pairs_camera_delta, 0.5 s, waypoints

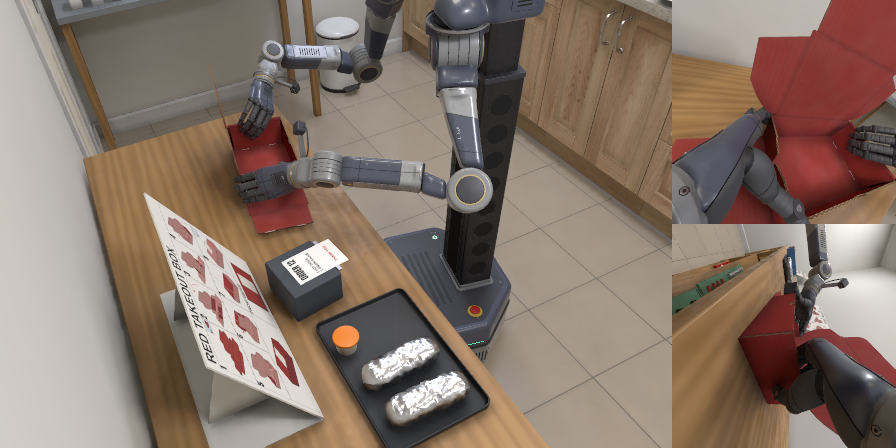R -237 -251 1591, -53 84 15, 40 41 -82, 16, tips 17 34 123, 21 66 125, 4 64 125, -13 62 121, -28 62 109. L -164 -127 1430, -16 -15 98, 95 -30 11, 96, tips 18 37 106, 21 -130 107, 4 -130 108, -13 -131 104, -31 -125 83. Base. Camera 916, -6 -74 -67

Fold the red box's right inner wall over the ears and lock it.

R: position x=+2 y=+13 z=+4 rotation rx=+11.7 ry=+9.9 rz=-1.4 grip=-9 thumb thumb_x=+0 thumb_y=+1 thumb_z=-1 index index_x=+0 index_y=+2 index_z=+0 middle middle_x=+0 middle_y=+2 middle_z=+0 ring ring_x=+0 ring_y=+2 ring_z=+0 little little_x=+0 little_y=+2 little_z=+0 | L: position x=+1 y=+5 z=+7 rotation rx=-0.7 ry=-0.7 rz=+1.8 thumb thumb_x=-18 thumb_y=-7 thumb_z=+4 index index_x=+1 index_y=+3 index_z=+2 middle middle_x=+0 middle_y=+0 middle_z=+0 ring ring_x=+0 ring_y=+0 ring_z=+0 little little_x=+0 little_y=+0 little_z=+0 | base forward=+0 left=+0 turn_left=+0.0
